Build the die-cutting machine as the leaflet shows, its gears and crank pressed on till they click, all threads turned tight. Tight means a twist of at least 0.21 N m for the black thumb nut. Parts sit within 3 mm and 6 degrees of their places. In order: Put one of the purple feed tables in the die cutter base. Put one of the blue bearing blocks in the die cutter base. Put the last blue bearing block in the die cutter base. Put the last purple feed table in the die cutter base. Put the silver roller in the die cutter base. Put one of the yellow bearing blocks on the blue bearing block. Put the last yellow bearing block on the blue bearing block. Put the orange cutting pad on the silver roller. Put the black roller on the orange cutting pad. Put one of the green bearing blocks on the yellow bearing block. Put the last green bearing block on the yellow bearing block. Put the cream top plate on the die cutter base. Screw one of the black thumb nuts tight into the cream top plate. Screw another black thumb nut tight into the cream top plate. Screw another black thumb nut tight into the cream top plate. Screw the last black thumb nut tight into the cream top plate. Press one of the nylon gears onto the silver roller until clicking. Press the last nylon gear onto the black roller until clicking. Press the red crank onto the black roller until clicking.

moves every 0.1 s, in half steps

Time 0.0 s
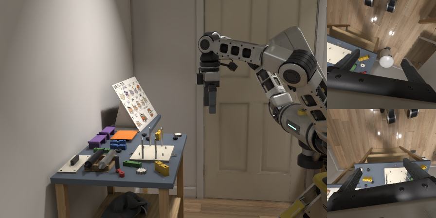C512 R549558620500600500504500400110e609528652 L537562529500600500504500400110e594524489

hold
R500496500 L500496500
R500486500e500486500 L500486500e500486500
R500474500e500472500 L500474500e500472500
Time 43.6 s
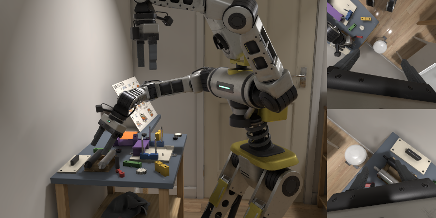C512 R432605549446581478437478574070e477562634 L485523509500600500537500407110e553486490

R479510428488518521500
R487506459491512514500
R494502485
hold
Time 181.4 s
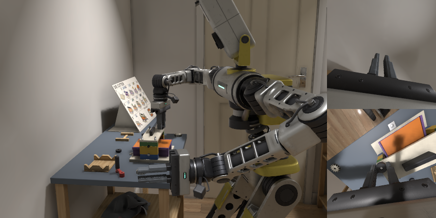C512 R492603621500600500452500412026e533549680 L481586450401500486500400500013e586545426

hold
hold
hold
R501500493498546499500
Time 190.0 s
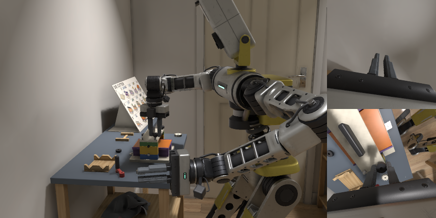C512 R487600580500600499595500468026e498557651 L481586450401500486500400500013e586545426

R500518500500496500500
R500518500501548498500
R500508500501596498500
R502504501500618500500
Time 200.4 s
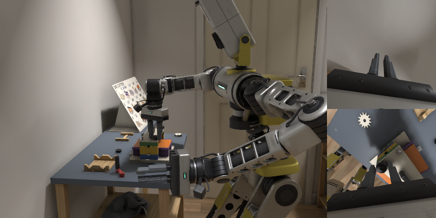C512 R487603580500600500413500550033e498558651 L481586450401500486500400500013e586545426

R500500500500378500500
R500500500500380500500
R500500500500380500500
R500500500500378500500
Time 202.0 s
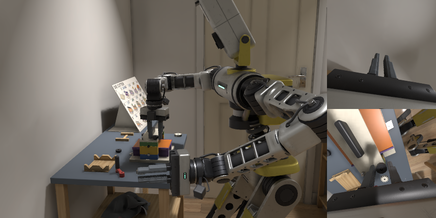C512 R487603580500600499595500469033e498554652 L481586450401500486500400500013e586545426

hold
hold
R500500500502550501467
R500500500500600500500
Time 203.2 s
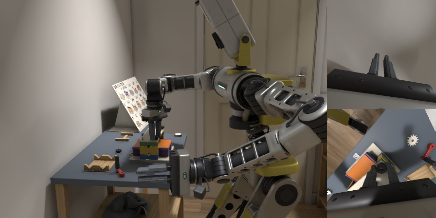C512 R487603580500600500438500421026e497556651 L481586450401500486500400500013e586545426

R499502502500622500500
R499502502500622500500
R500502503500622500500e502500501
R500502503500622500500
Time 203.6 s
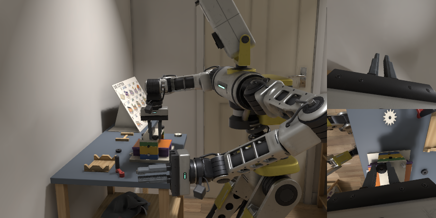C512 R487603580500600500401500510026e497558650 L481586450401500486500400500013e586545426

R500502503500622500500
R500502503500622500500
R500502503500622500500
R500502503500622500500
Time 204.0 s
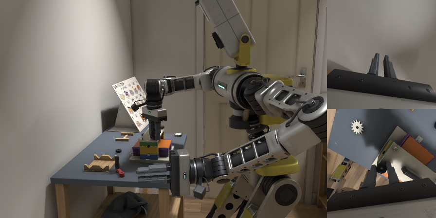C512 R487603580500600500446500584026e498559650 L481586450401500486500400500013e585545426

R500502503500622500500
R502502501500622500500
R502502501500622500500e500498500
R502502501500622500500
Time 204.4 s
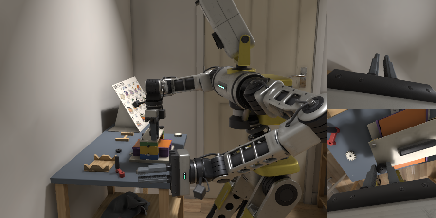C512 R487603580500600500532500595026e498560650 L481586450401500486500400500013e586545426

R502502501500622500500
R502502501500622500500
R502502501500622500500
R502502501500612500500
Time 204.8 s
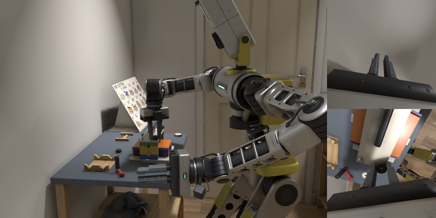C512 R487603580500600500594500534026e498561650 L481586450401500486500400500013e586545426

R502502501500572500500
hold
hold
hold
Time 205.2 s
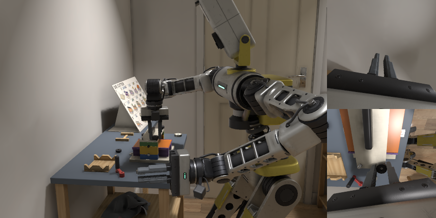C512 R487603580500600500599500513027e498562650 L481586450401500486500400500013e586545426

R500502500500450500510
R500502500500400500506
R500500500500378500500
R500498500500378500500
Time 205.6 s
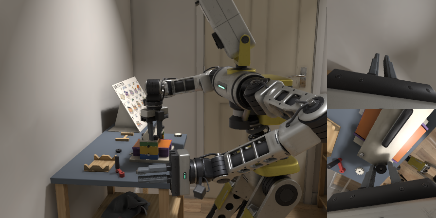C512 R487603580500600500568500574033e498562650 L481586450401500486500400500013e586545426

R500500500500378500500
R500500500500378500500
R500500500500380500500e497484500
R500500500500380500500
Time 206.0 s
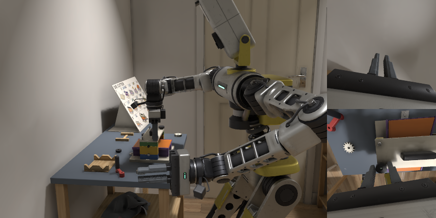C512 R487603580500600500485500599033e498560650 L481586450401500486500400500013e586545426

R500500500500378500500
R500500500500378500500
R498500499500378500500
R500500500498378499500
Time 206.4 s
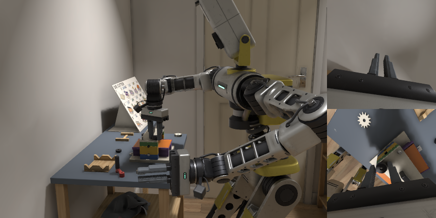C512 R487603580500600501413500550033e498558650 L481586450401500486500400500013e586545426

R500500500498378499500
R500500500500378500500
R500500500500378500500
R500500500500378500500
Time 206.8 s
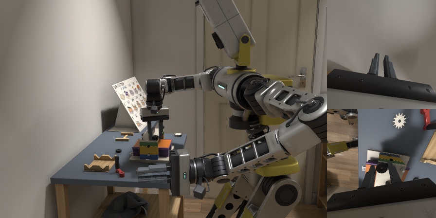C512 R487603580500600501407500463033e498558651 L481586450401500486500400500013e586545426

R500500500500380500500
R500500500500380500500
R500500500500378500500e501488506
R500500500500378500500
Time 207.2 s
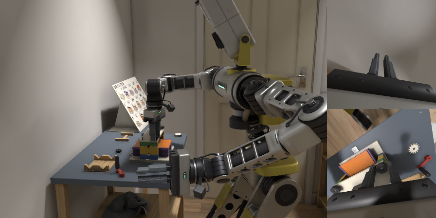C512 R487603580499600500470500405033e498556651 L481586450401500486500400500013e586545426

R500498500500378500500
R500500500500378500500
R500500500500378500500
R500500500500378500500
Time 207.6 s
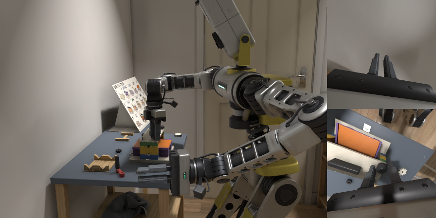C512 R487603580499600500556500417033e498555651 L481586450401500486500400500013e586545426

R500500500500378500500
R500500500500388500500
R500500500501428498500
hold
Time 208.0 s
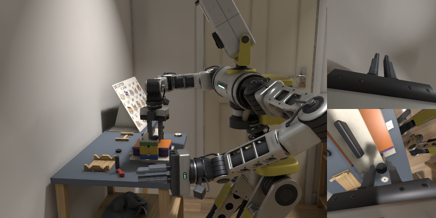C512 R487603580500600500595500469033e498555651 L481586450401500486500400500013e586545426

R500500500500496500500
hold
R500500500500508500467
R500500500500550500500
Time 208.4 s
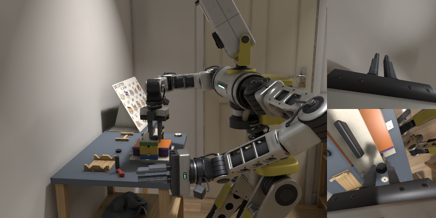C512 R487603580500600500593500463025e498555651 L481586450401500486500400500013e586545426

R500500500500596500500e500498500
R500500500500618500500
R500500500500620500500
R500500500500622500500
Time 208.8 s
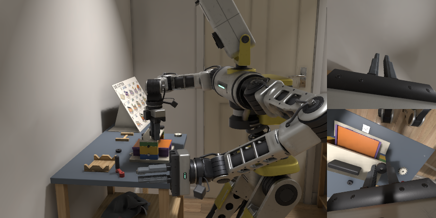C512 R487603580500600500534500406025e498555651 L481586450401500486500400500013e586545426

R500500500500622500500
R500500500500622500500
R499500502500622500500
R499500502500622500500e500502500
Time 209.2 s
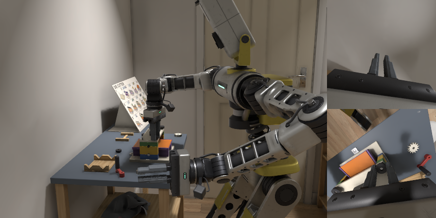C512 R487603580500600500457500410025e498557651 L481586450401500486500400500013e586545426

R499500502500622500500
R499500502500622500500
R500500503501622498500
R500500503501622498500
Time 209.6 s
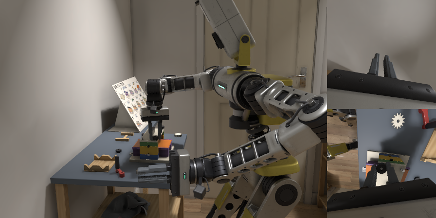C512 R487603580500600500401500488025e498558651 L481586450401500486500400500013e586545426

R500500503500622500500e500500500
R500500503500622500500
R500500503500622500500
R500500503498622499500
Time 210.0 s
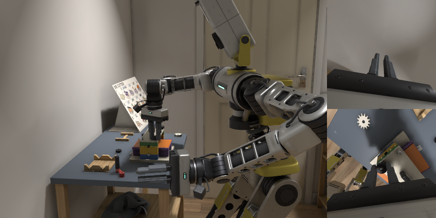C512 R487604580500600500429500570025e498559650 L481586450401500486500400500013e586545426

R500500503498622499500
R502500501498622499500
R502500501498622499500
R502500501500622500500
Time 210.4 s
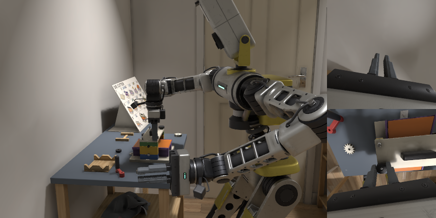C512 R487604580500600500510500599025e498560650 L481586450401500486500400500013e586545426

R502500501500622500500e502502501
R502500501500622500500
R502500501500622500500
R502500501500622500500
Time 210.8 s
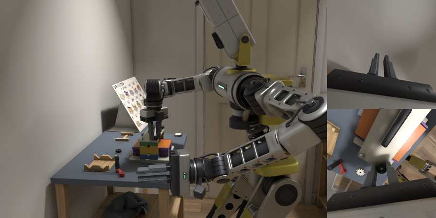C512 R487604580500600500584500554025e498562650 L481586450401500486500400500013e586545426

R502500501500614500500
R502500501500572500500
hold
R500500500500504500500
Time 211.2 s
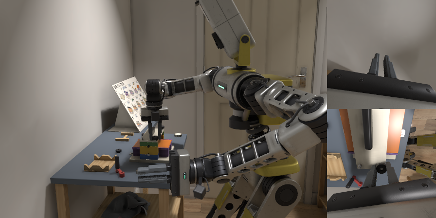C512 R487604580500600500599500514025e498563650 L481586450401500486500400500013e586545426

hold
R500500500500492500510
R502500501500450500508
R502500501500406500500
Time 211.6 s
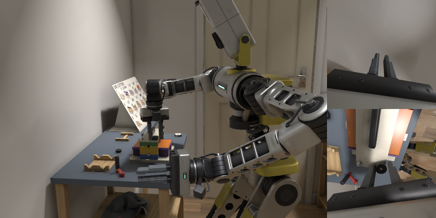C512 R487604580500600500593500537033e499563650 L481586450401500486500400500013e586545426

R500500500500386500500e497484503
R498500499500382500500
R498500499500380500500
R500500500500380500500
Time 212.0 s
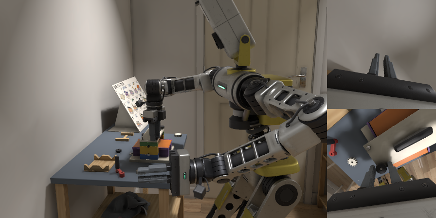C512 R487604580500600500531500595033e498560650 L481586450401500486500400500013e586545426

R500500500500380500500
R500500500498380499500
R500500500498380499500
R500500500500380500500
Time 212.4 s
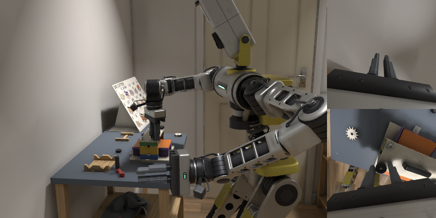C512 R487604580501600500446500584033e498559651 L481586450401500486500400500013e586545426

R500500500500380500500
R500500500500380500500
R500500500500382500500
R500500500500382500500e499488502
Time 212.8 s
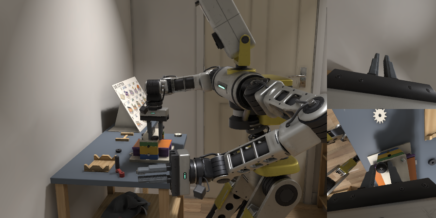C512 R487604580500600501401500513033e498559651 L481586450401500486500400500013e586545426

R500500500500380500500
R500500500500380500500
R500500500498380499500
R500500500498388499500
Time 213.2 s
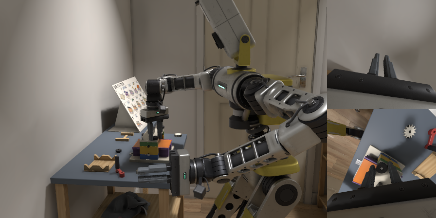C512 R487604580500600500427500432033e498557651 L481586450401500486500400500013e586545426

R500500500500430500500
R500500500500474500500
hold
R500500500
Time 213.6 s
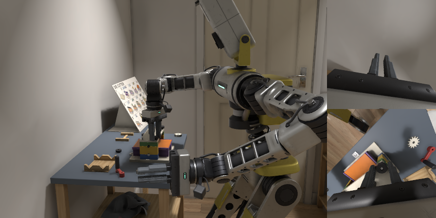C512 R487604580500600500443500418033e498557651 L481586450401500486500400500013e586545426

R500500500500508500467
R500500500500546500500
R502500501500586500500
R502500501500604500500
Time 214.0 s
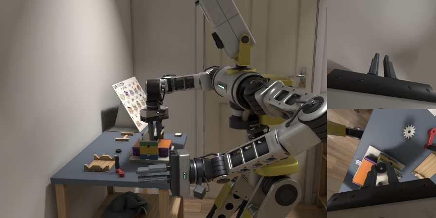C512 R487604580500600500414500448025e498557651 L481586450401500486500400500013e586545426

R500500500500608500500e500502500
R500500500500610500500
R500500500500610500500
R500500500500608500500
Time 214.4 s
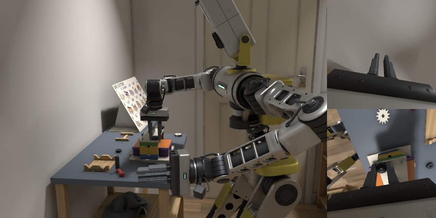C512 R487604580500600500401500516025e498558651 L481586450401500486500400500013e586545426

R500500500500608500500
R500500500500610500500
R500500500500610500500e500500500
R499500502500610500500
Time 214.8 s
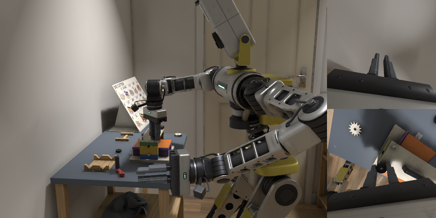C512 R487604580500600500451500587025e498559651 L481586450401500486500400500013e586545426

R499500502500610500500
R499500502500610500500
R499500502500610500500
R499500502500610500500
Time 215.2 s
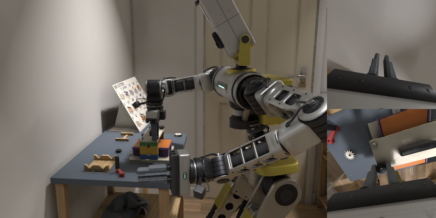C512 R487604580500600500528500596025e498561650 L481586450401500486500400500013e586545426

R499500502500604500500
R500500503500568500500
R500500503500530500500
hold
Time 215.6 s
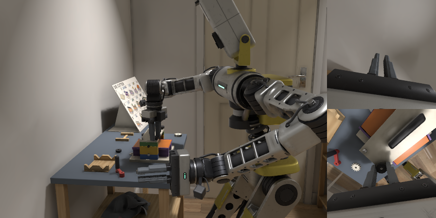C512 R487604580500600500561500579025e498562650 L481586450401500486500400500013e586545426

hold
R500500503500506500525
hold
hold
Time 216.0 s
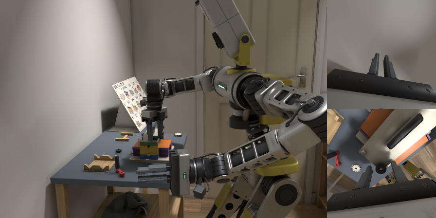C512 R487604580500600500563500578050e499562651 L481586450401500486500400500013e585545426

hold
R500496500
R500478500500498500500
R495458503500492500500e493468499
